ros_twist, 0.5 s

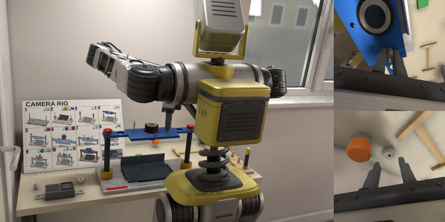R 594 -283 49, 20 28 -94, -82 57 0, 40. L 336 18 225, 1 0 -100, 87 -50 1, 15. Base. Camera -772 477 668, 88 -36 -30, -35 -93 8

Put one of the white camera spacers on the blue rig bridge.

right_twist: {linear: {x: 0.000, y: 0.000, z: 0.000}, angular: {x: 0.00, y: 0.00, z: 0.00}}
right_gripper: {position: 0.040}
left_twist: {linear: {x: 0.000, y: 0.000, z: 0.000}, angular: {x: 0.00, y: 0.00, z: 0.00}}
left_gripper: {position: 0.027}
cmd_vel: {linear: {x: 0.000, y: 0.000}, angular: {z: 0.000}}
